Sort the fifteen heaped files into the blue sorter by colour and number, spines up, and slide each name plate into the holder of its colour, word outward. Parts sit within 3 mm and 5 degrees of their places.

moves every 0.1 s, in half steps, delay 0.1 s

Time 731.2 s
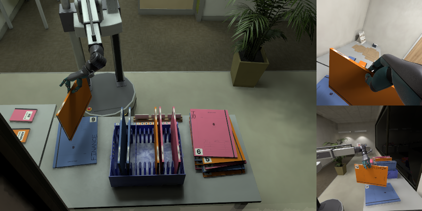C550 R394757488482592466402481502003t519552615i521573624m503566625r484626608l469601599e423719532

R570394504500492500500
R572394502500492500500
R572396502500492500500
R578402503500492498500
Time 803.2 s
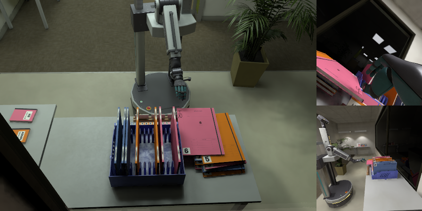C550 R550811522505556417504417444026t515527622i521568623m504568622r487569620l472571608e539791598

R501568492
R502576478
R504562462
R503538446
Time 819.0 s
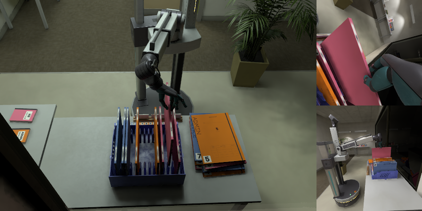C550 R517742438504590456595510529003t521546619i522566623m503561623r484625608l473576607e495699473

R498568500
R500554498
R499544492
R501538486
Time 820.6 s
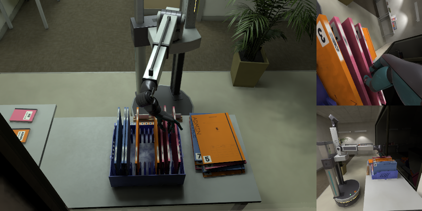C550 R517781436504590456595510529003t521546619i522566623m503561623r484625608l473576607e495730471

hold
R500498498
R500498496
hold
hold
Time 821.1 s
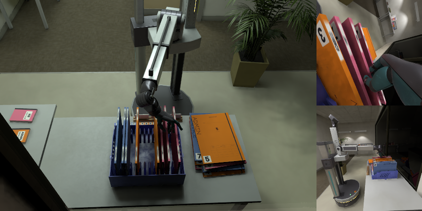C550 R517781436504590456595510529003t521546619i522566623m503561623r484625608l473576607e495730471

hold
Rt498502500i500505500m500508500r498514488
Rt497503500i500507500m500508499
Rt496504499i500507500m500508499r499512489
Rt496505498i500505500m500505500r500505493
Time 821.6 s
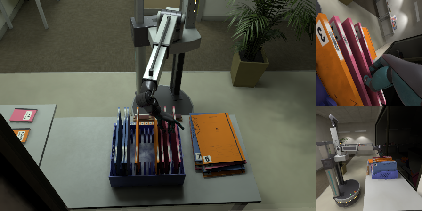C550 R517780436504590456595510529007t519547619i522572624m503568623r483638597l473576607e495730471

Rt499501500i500499500m500499501
Rt502498501i500496500m500497501
Rt503497501i500495500
Rt502497500i500496500m500498500
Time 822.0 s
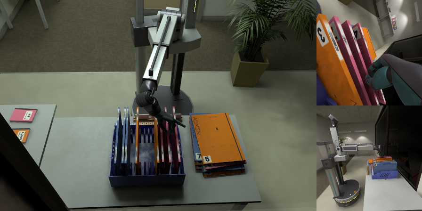C550 R517780436504590456595510529006t517549619i522572624m503568623r483641593l473576607e495730471

Rt501498498i500496500
Rt500497499i500495500
Rt500498498i500495499
Rt500502497i500497500
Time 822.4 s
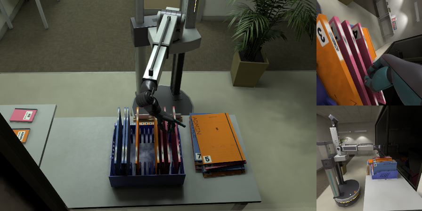C550 R517780436504590456595510529007t518545618i522567623m503567623r483642593l473576607e495730471

R502496498t497490503i499497500m501497500r502486513l500498500
R502468500t497486505m501498500r505459527l500494500
R510440501t498494503i499494499m500496499r504457524l500491500
R538442500500502502500t499502499i500494499r503466513l500490500
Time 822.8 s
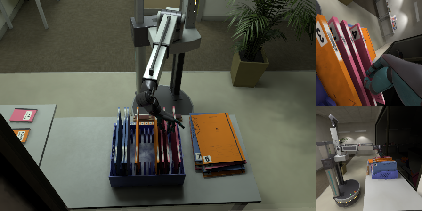C550 R517776436504590456595510529014t516535621i521564623m504565623r486618613l473572608e495725471

R571468495t499497501i500498500m500497500r501491503l500498500
R601498494498502502500t499497501m500498500r500497500l500497500
R619524495498504502500t501505498i500495499m500497499r500497500l500498500
R627538496498504504500t500497501i500501500m500499500r500499500l500499500
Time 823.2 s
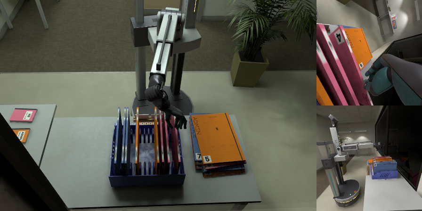C550 R533771435502589455595512528012t515534621i521560622m504561623r487597620l472566608e513723471

R627540494496504504500t500498500i500501500r500498500l500498500
R625544494496504502500t499496502m500501501r500482501
R623550492496506502500r500467500
R621554492496506504500i500501500
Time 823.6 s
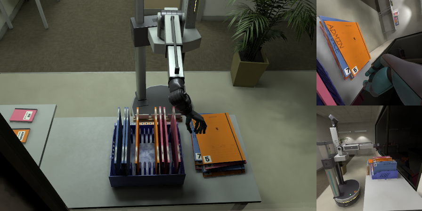C550 R560780434498588453596515524012t515533622i521560622m504561623r487586621l472563608e537731472

R621558492496506504500r500484499
R620558489496506504500r500494499
R620560489496506504500
R618558489496506504500
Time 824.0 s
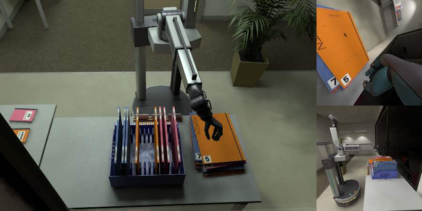C550 R585792431492587451596519519012t515534622i521561622m504561623r487563620l472563608e561741471

R617560491496506504500
R618560489494506503500
R616558489494506503500
R599548491496504502500
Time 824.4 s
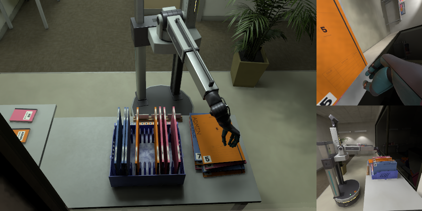C550 R609805429487585449596523514012t515534622i521561622m504561623r487562619l472563608e585751470

R577540493498502502500
R541522496
R514506497
hold
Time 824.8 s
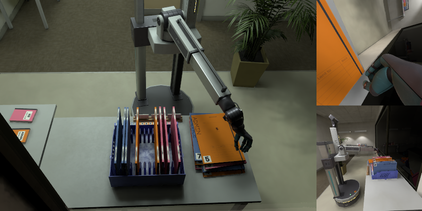C550 R623811428485584448596525512012t515534622i521561622m504561623r487562619l472563608e595756470

hold
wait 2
R496500498
hold
hold
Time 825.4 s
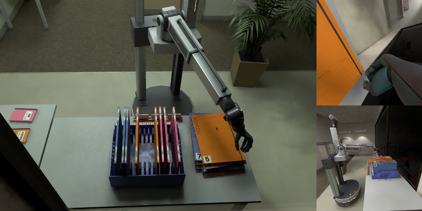C550 R623811428485584448596524512012t515534622i521561622m504561623r487562619l472563608e595756469

hold
B497501500
B487506500
R498498502 B474512500
B462518500
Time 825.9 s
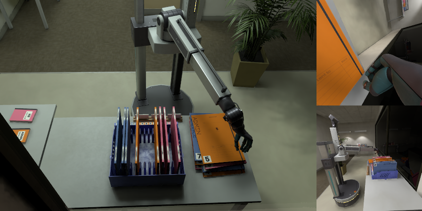C550 R623812431485584448596524512012t515534622i521561622m504561623r487562619l472563608e596756475

B453522500
B449524500
B449524500
B454521500
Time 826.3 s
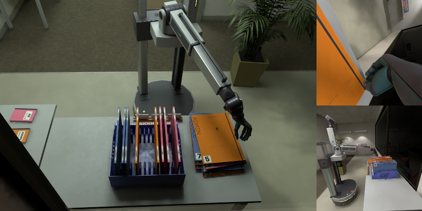C550 R628811453485584448596524512012t515534622i521561622m504561623r487562619l472563608e600756497

B462517500
B474512500
hold
hold
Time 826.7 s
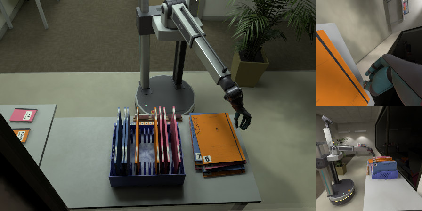C550 R631811468485584448596525512012t515534622i521561622m504561623r487562619l472563608e603756509

hold
hold
hold
R498500500
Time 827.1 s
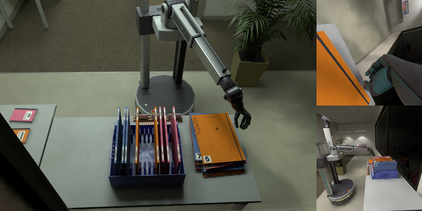C550 R631811468485584448596524512012t515534622i521561622m504561623r487562619l472563608e603756509

hold
hold
hold
hold
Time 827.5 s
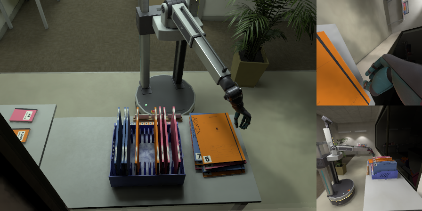C550 R631812467485584448596524512012t515534622i521561622m504561623r487562619l472563608e603756509

R500520500t500496500i500504501m500505500r500504500l500505500
R500540500t500493500i500507501m500507500r500506500l500507500
R500552500r500506500
R496550500498502500500
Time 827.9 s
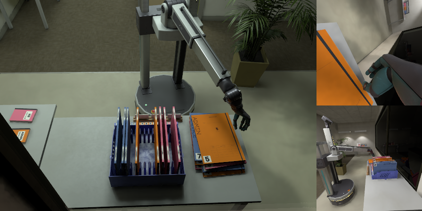C550 R631818467485584448596524512024t515528622i521567623m504567623r487567619l472569608e603762509

R482540498
R464524497
R450510495
R444504495
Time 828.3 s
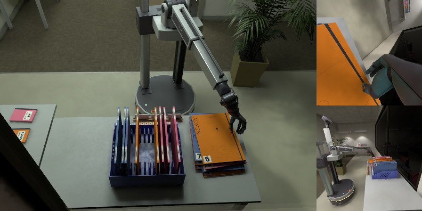C550 R625824467485584447596525511026t515527622i521569623m504568623r487569619l472570608e598768509

R442502492
R446502493
R464502495i501497499
Ri501496499
